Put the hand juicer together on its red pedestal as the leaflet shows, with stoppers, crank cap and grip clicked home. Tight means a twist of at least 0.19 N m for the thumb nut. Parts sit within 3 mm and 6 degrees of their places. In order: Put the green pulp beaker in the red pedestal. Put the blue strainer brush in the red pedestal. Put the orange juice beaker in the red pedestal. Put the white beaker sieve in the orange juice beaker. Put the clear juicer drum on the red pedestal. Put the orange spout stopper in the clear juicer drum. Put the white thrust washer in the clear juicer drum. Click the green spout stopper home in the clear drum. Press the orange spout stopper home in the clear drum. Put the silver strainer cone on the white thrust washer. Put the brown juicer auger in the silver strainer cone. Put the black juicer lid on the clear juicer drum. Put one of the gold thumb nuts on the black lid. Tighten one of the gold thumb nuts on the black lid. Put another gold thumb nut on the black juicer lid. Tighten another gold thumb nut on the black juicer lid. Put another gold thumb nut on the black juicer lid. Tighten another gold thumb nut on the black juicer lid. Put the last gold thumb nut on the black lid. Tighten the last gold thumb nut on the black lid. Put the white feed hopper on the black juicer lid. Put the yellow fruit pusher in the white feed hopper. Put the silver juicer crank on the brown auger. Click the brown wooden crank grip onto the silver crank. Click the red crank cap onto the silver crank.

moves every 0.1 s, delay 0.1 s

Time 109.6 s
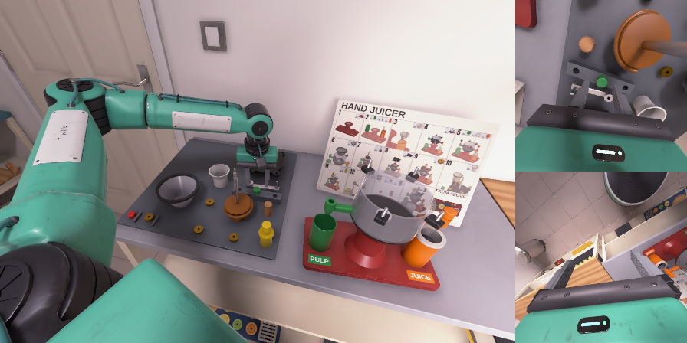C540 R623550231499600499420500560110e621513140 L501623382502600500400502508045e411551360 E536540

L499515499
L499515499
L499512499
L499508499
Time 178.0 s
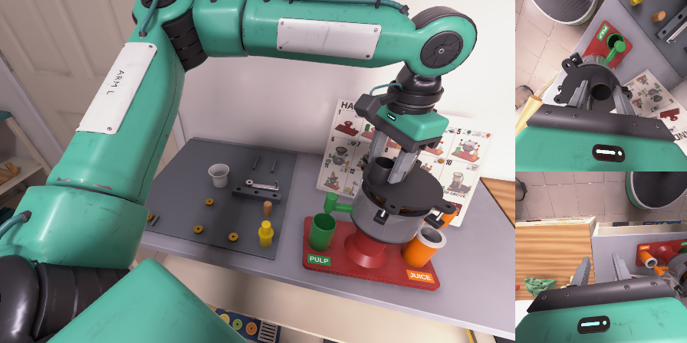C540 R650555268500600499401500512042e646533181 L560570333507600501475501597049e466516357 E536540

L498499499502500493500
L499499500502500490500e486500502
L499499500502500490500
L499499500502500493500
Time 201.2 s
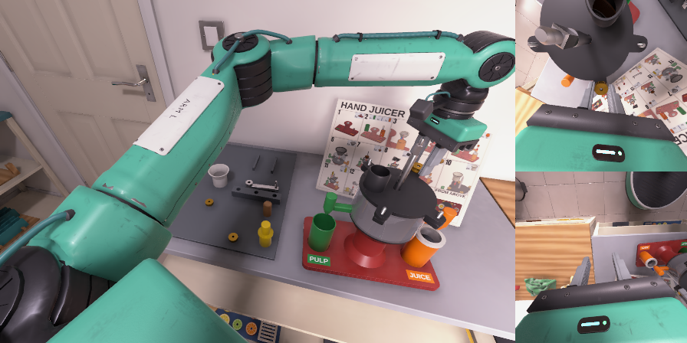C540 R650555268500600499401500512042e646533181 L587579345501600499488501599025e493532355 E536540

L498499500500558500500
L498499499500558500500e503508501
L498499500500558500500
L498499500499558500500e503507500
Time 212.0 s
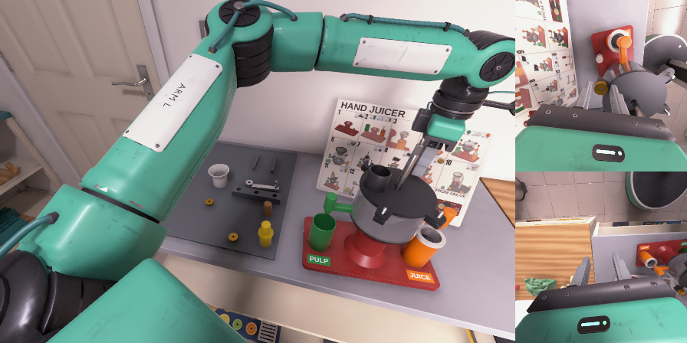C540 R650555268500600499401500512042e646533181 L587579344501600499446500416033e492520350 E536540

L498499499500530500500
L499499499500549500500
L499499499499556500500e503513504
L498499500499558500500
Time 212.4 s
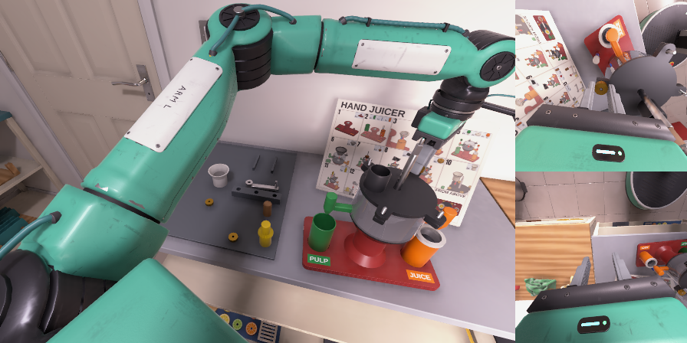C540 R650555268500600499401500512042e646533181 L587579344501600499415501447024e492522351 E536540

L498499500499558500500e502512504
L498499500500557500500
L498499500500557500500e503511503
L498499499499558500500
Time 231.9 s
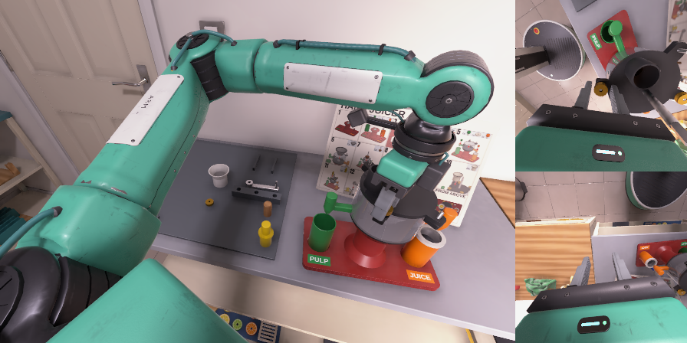C540 R650555268500600499401500512042e646533181 L556579316501600499569500572035e474532362 E536540

L499499500500445500500
L498499500500446499500e497486495
L498499500500445500500
L498498499500446500500
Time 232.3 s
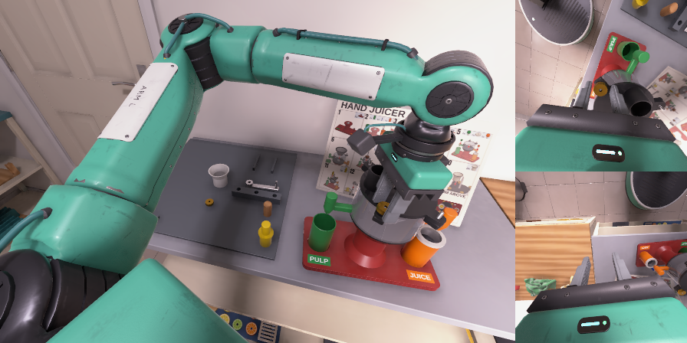C540 R650555268500600499401500512042e646533181 L556579316501600499482501598035e473524359 E536540

L499499499500446500500e499484494
L498500500500446500500
L499499500500445500500
L498499500500445500500e498483492
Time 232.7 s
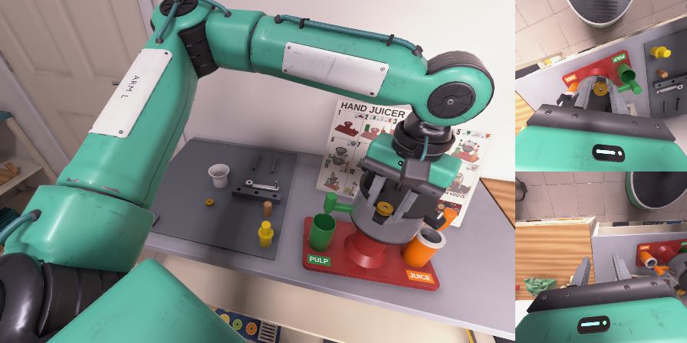C540 R650555268500600499401500512042e646533182 L556579316501600499421501561035e472518358 E536540

L498499500500446500500
L498498499500446500500
L499499499501446500500e500482489
L499499500501449500500
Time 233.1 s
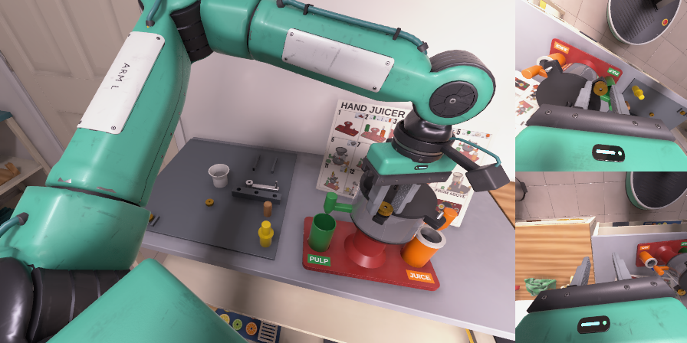C540 R650555268500600499401500512042e646533181 L556579316500600499402500483035e471511354 E536540

L499499500500468499500
L498499500500489499500
hold
hold
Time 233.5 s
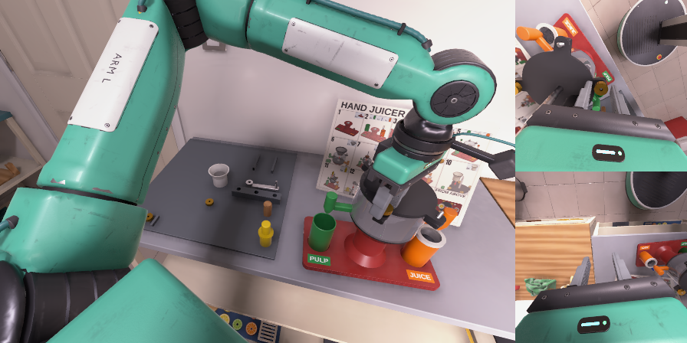C540 R650554268500600499401500512042e646533182 L556579316501600499416501446035e470506351 E536540

L499499500500504500481
L499499499500512500500
L499499500500530500500e502510506
L499500500500548500500
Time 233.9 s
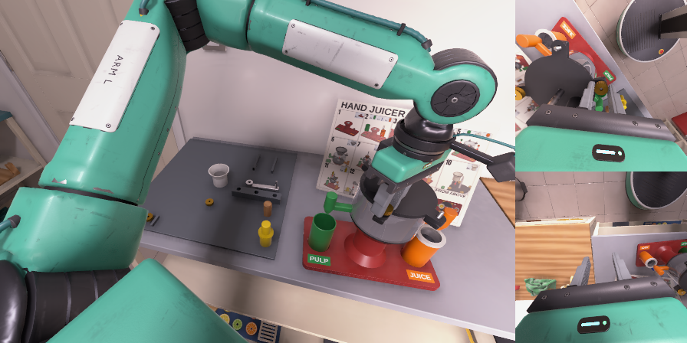C540 R650554268500600499401500512042e646533182 L556579316501600499409501459025e471507351 E536540

L498500500500556500500e502519511
L498500499499558500500
L498500499499558500500
L498500499500559500500e503520509
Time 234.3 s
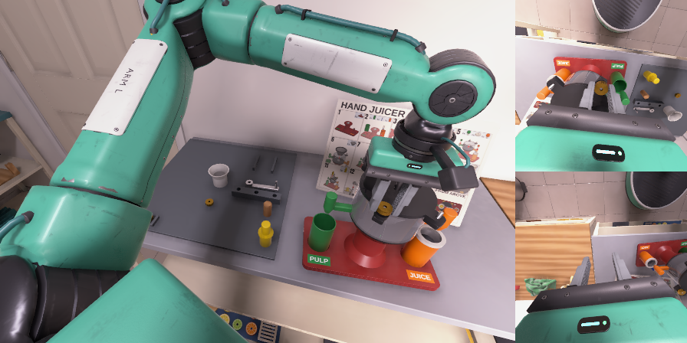C540 R650555268500600499401500512042e646533181 L556579316501600499414501552025e471517357 E536540

L498500499500558500500
L498500499500557500500e503519508
L498500500500558500500
L497500500500558500500e502516506
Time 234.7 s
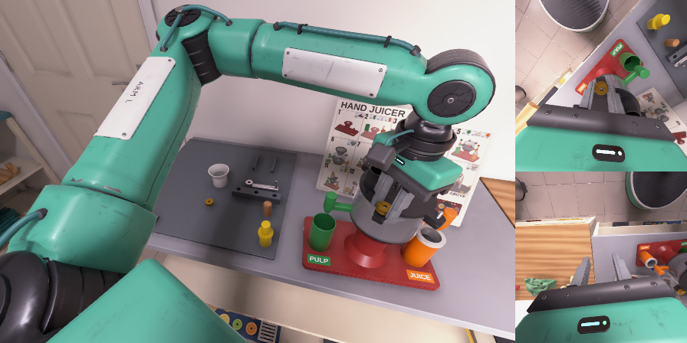C540 R650555268500600499401500512042e646533181 L556579316501600500475501597025e472522359 E536540

L497500500500557500500
L497500500500557501500
L497500501500558501500e504515504
L498500501500558500500
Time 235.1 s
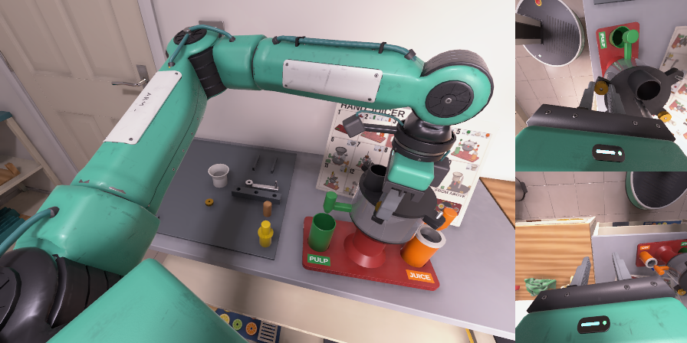C540 R650555268500600499401500512042e646533182 L556579316501600499560500580025e474530361 E536540

L498500501500557500500
L498500501500557500500e505513502
L498500502500558500500
L498500502500558500500
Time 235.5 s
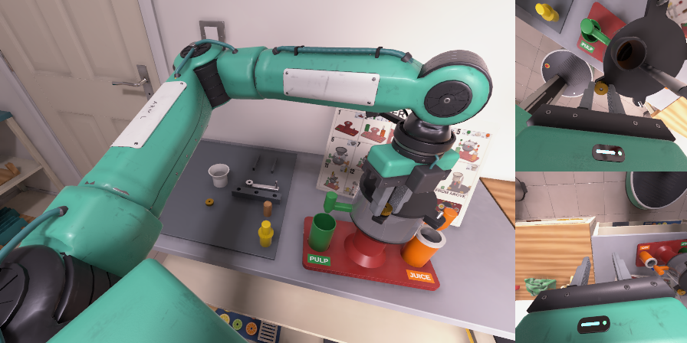C540 R650555268500600499401500512042e646533182 L556579316501600499600499505025e475536363 E536540

L499500502501558500500e504513502
L499500502501557500500
L499500501501558500500e504511501
L499500501500558500500
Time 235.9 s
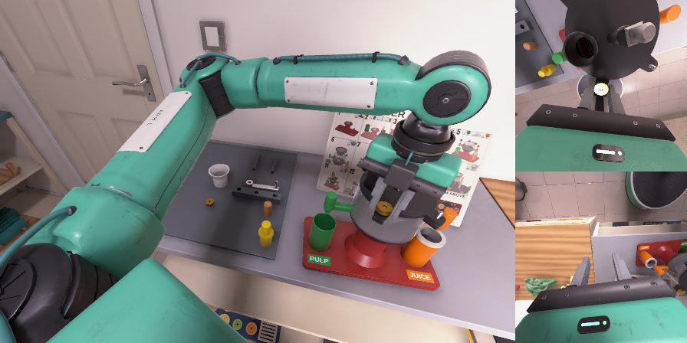C540 R650555268500600499401500512042e646533182 L556579316501600499567499425025e477542364 E536540

L499500501500558500500e503510501
L500500501500554500500
L500500501500533499500
L500500501500511499500
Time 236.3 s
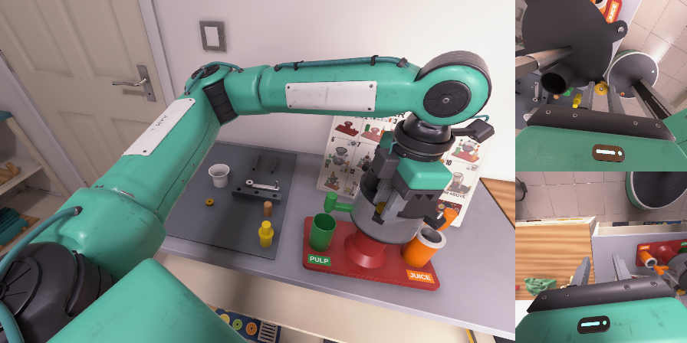C540 R650555268500600499401500512042e646533182 L556579317501600499489499401025e478546364 E536540

hold
hold
L500500500500497500510
L500500500500490500500
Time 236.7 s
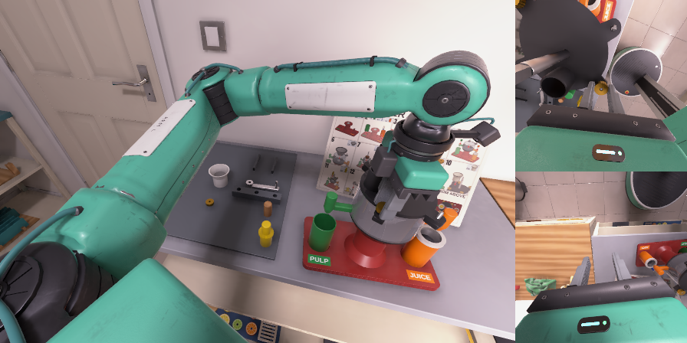C540 R650555268500600499401500512042e646533182 L556579317501600499488499401025e478547364 E536540

L500500500500471499500e496483498
L498499500500452499500e492473497
L497498499500443500500
L498499499500441500500e496486498
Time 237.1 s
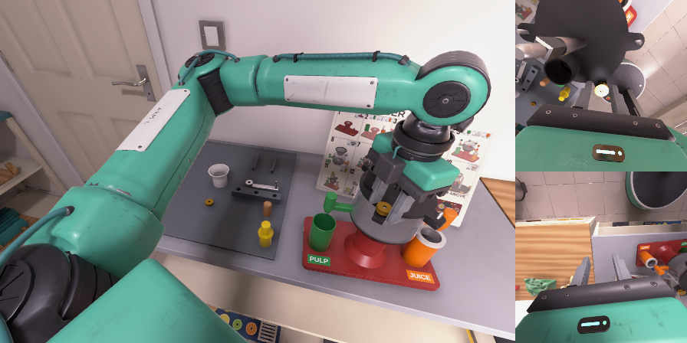C540 R650555268500600499401500512042e646533182 L556579316501600499549499413035e476539363 E536540

L499499500500441500500
L499499500500442500500e498487497
L499499500500442500500
L498498500501442500500e497486497
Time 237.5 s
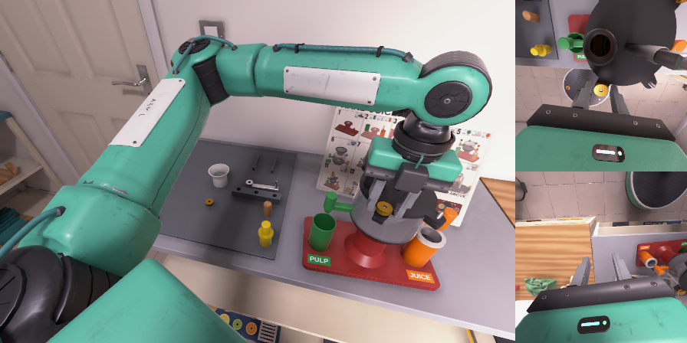C540 R650555268500600499401500512042e646533181 L556579316501600499599499485035e474532362 E536540

L498499500500442500500
L498499500500442500500e498487496
L499499500500442500500e499491497
L499499499500442500500
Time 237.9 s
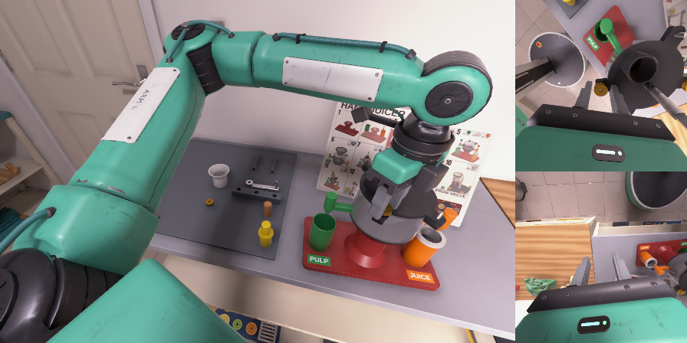C540 R650555268500600499401500512042e646533181 L556579317501600499581500558035e473528361 E536540

L498499499500442500500
L498499500500443500500e498486495
L499499500500442500500
L499499500500442500500e498483493
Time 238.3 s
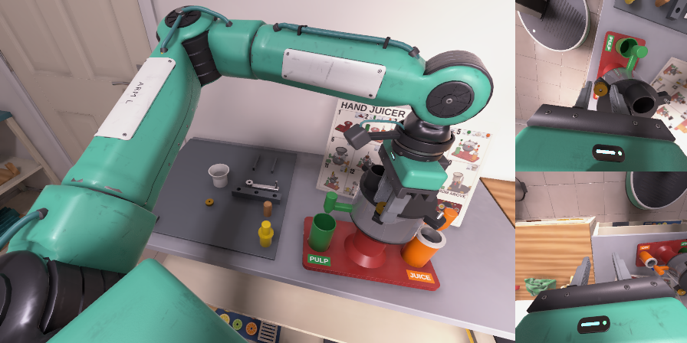C540 R650555268500600499401500512042e646533181 L556579316501600499494501600035e472521359 E536540

L499499500500442500500
L498499499500442500500
L498499499501442500500e499482491
L498499500501442500500
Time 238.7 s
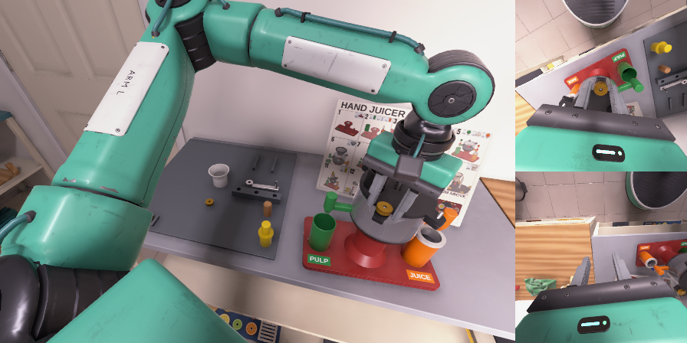C540 R650555268500600499401500512042e646533181 L556579316501600499419501558035e471513355 E536540

L499498500500442500500e499480489
L499499500500442499500
L498499500500441499500e499480487
L498499499500446500500
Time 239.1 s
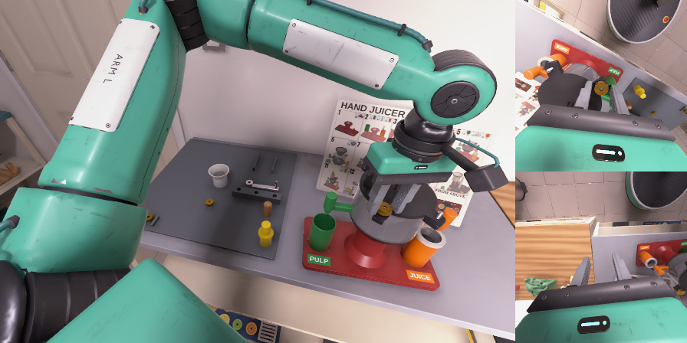C540 R650555268500600499401500512042e646533182 L556579317501600499404501473035e470504349 E536540

L499499499500467500500
L499499500500489500500
hold
hold
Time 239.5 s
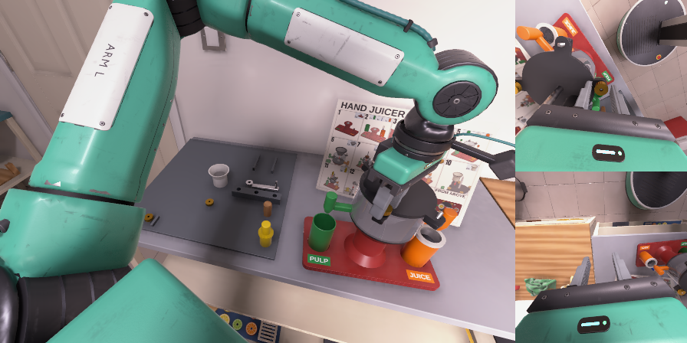C540 R650555268500600499401500512042e646533182 L556579317501600499416500446035e471501347 E536540

L498499500500504499481
L498499499500511499500
L499500499500530500500e502511507
L499500500500549500500
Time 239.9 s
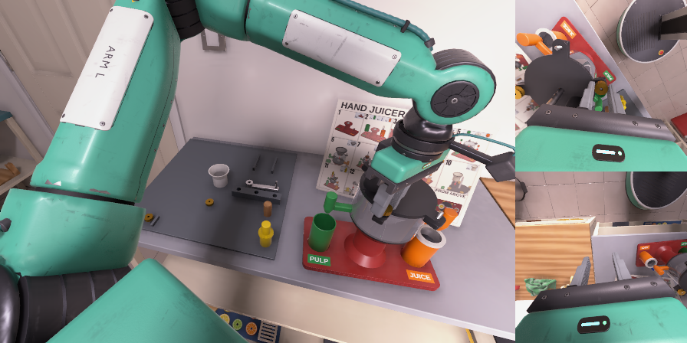C540 R650555268500600499401500512042e646533181 L556579316501600499406501467025e470503349 E536540

L499500500500556500500e502521514
L498500500500558500500
L498500500500558500500e503521512
L498500500500558500500
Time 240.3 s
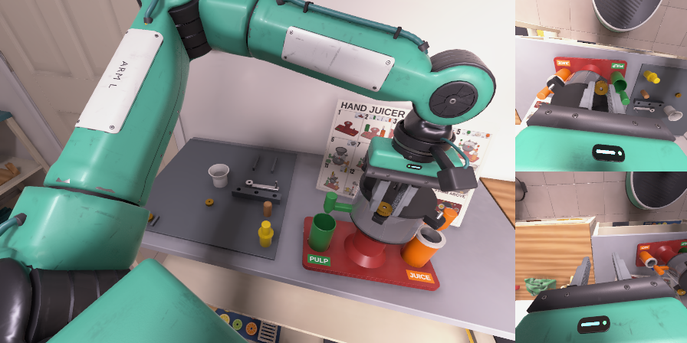C540 R650555268500600499401500512042e646533181 L556579316501600500414501551025e471512354 E536540

L498500500500558500500e503521510
L498500500500557500500
L498500500500557500500e504518507
L498500500500558501500
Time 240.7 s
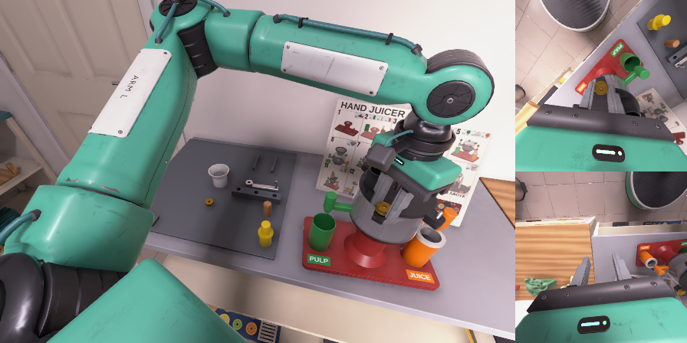C540 R650555268500600499401500512042e646533182 L556579316502600499486501599025e472520358 E536540

L497500500500558501500e505517506
L497500501500558500500
L498500501500557500500
L498500501500557500500e504515504
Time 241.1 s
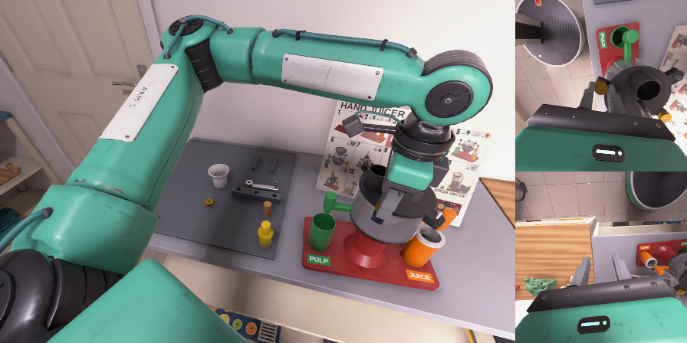C540 R650555268500600499401500512042e646533182 L556579316501600499568500574025e473528361 E536540

L498500501500558500500
L498500501501558500500
L498500502501558500500e504514503
L498500502500557500500
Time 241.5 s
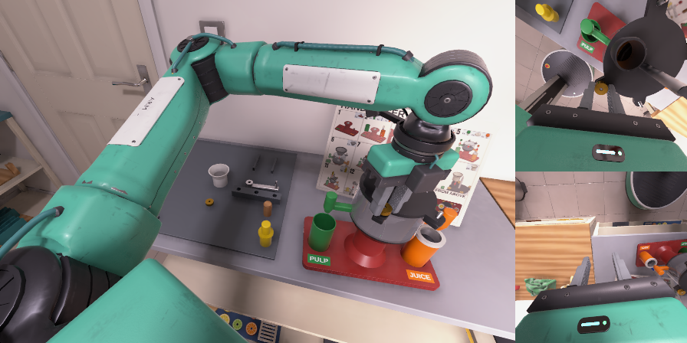C540 R650555268500600499401500512042e646533182 L556579316501600499600499505025e474533362 E536540

L499500502500558500500e504512502
L499500501500558500500
L499500501501558500500
L499500501501558499500e503513502
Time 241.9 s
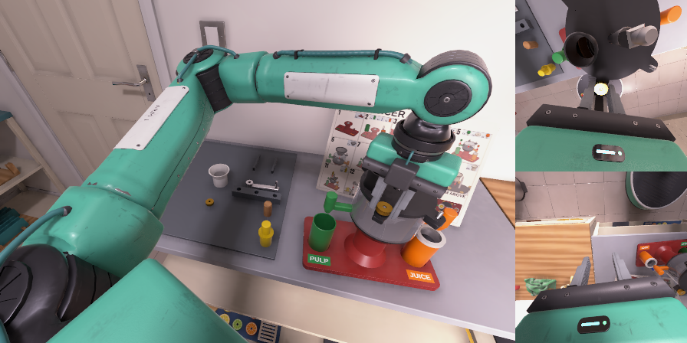C540 R650555268500600499401500512042e646533182 L556579316501600499567499426024e476538363 E536540

L499500501500558499500
L499500501500554500500
L499500501500533500500e503505500
hold
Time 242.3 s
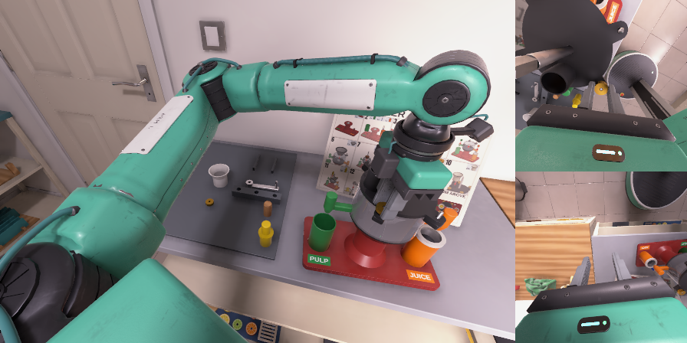C540 R650555268500600499401500512042e646533182 L556579317501600499489499401024e477544364 E536540

hold
L499500501500500500500
hold
hold
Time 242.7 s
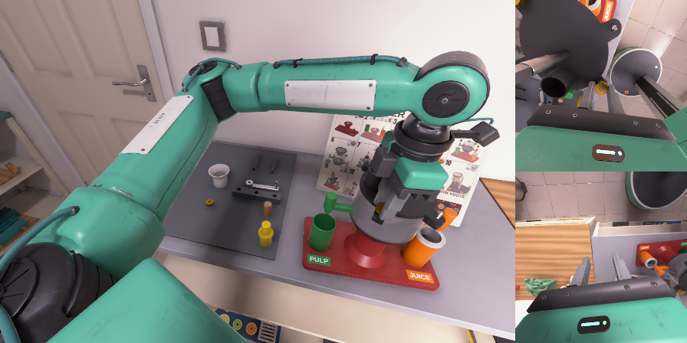C540 R650555268500600499401500512042e646533182 L556579317501600499488499401024e477544364 E536540

L499500501500496500510
L499500501500490500500
L499499500500471500500
L499499498500452500500e498491499
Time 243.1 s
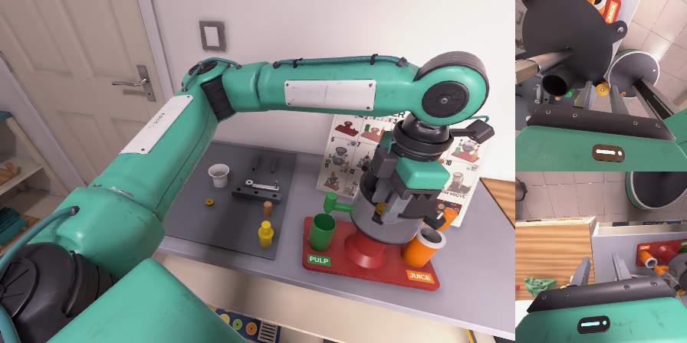C540 R650555268500600499401500512042e646533181 L556580317501600499500499400034e477544364 E536540

L499499498501444499500
L499499499501443500500e496488499
L498499500500441500500
L498498500500441500500e497488498
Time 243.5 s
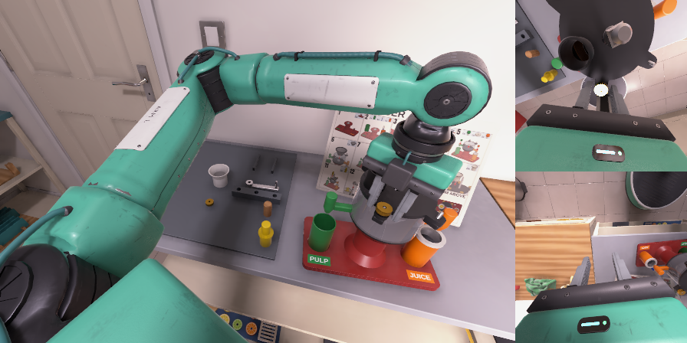C540 R650555268500600499401500512042e646533181 L556579317501600499583499444034e476537363 E536540

L499499500500442500500
L499499500500442500500e497486497
L498499500500442499500
L498499500500442500500
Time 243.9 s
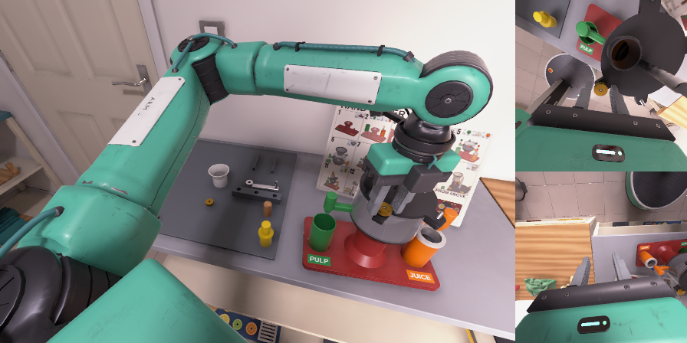C540 R650555268500600499401500512042e646533181 L556579317501600499598499518034e475533362 E536540

L498499500500441500500e498486496
L499499500500442500500
L499499499500443500500e498485495
L498499499500443500500
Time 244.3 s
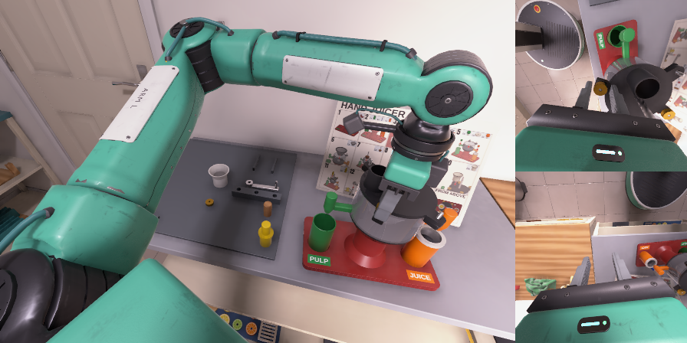C540 R650555268500600499401500512042e646533182 L556579317501600499547500588034e473527361 E536540

L498499500500442500500e498484494
L499499500500442500500
L499499500500442500500e499484493
L498499499500441500500
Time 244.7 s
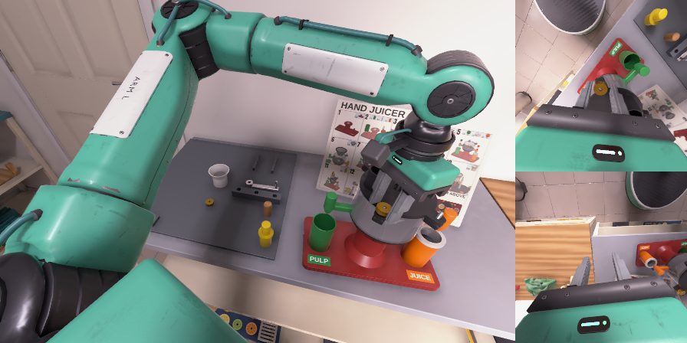C540 R650555268500600499401500512042e646533181 L556579317501600499451501587034e472517357 E536540

L498499499500442500500e498482491
L499499500500442500500
L499498500501443500500
L498499500500442500500e499480488
